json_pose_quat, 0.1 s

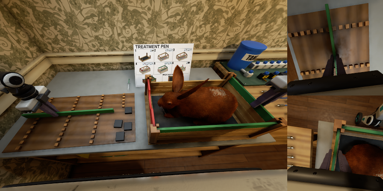R 389 -585 948, 0 0 -100, 0 100 0, 26. L 456 496 842, 0 0 -100, 100 3 0, 9. Base. Head -3 50. Camera 147 -4 1341, 64 -3 -77, -5 -100 0
{"right": {"position": [0.389, -0.585, 0.948], "rotation": [0.002, 0.001, 1.000, 0.000], "gripper": 0.026}, "left": {"position": [0.456, 0.496, 0.842], "rotation": [0.000, 0.698, 0.716, 0.003], "gripper": 0.009}, "base": [0.000, 0.000, 0.000], "head": [-0.053, 0.871]}

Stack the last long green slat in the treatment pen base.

{"right": {"position": [0.389, -0.585, 0.996], "rotation": [0.001, 0.001, 1.000, 0.000]}, "left": {"position": [0.456, 0.496, 0.880], "rotation": [0.001, 0.698, 0.717, 0.002], "gripper": 0.000}, "head": [-0.051, 0.869]}
